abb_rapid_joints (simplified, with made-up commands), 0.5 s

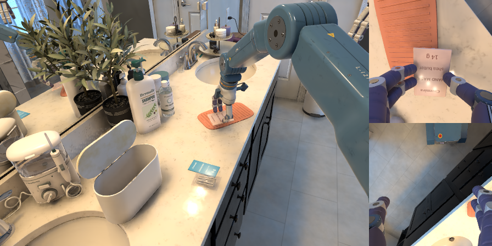R joints 161 0 86 0 -74 -90, 545 -225 1239, 0 0 -100, 0 100 0, 126, tips 0 -75 146, 12 74 147, -12 74 147. L joints 117 -6 62 -1 -39 6, 730 175 966, 26 3 -97, -97 1 -26, 40, tips 0 28 145, 12 -29 147, -12 -29 147. Torso joints 782. Camera 19 533 1493, 78 -23 -58, -33 -94 -7
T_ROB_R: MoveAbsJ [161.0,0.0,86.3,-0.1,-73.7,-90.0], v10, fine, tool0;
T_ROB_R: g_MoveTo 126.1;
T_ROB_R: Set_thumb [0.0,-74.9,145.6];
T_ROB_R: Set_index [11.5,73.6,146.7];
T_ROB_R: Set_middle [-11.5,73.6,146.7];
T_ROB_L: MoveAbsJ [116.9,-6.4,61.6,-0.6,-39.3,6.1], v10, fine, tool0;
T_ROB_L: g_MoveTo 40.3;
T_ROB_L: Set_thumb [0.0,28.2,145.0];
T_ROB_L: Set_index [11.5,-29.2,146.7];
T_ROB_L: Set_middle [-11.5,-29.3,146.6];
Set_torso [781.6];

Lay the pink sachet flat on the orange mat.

T_ROB_L: MoveAbsJ [106.4,-9.4,45.4,-4.3,-40.2,18.5], v150, fine, tool0;
T_ROB_L: g_MoveTo 25.8;
T_ROB_L: Set_thumb [0.0,19.1,142.7];
T_ROB_L: Set_index [11.5,-21.7,145.2];
T_ROB_L: Set_middle [-11.5,-21.7,145.1];
